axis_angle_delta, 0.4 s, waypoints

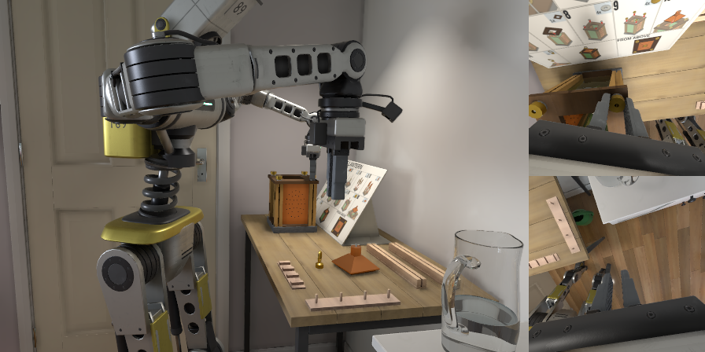R 449 -223 1087, 0 0 -100, 38 -92 0, 16. L 303 558 1000, 0 0 -100, 7 -100 0, 24. Base. Camera 496 -850 1199, -26 95 -14, 96 27 2

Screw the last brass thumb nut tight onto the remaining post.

left position: 0.0 0.0 0.0; rotation: 0.00 0.00 -1.00 50.3; gripper: 1.2
base: 0.0 0.0 0.0
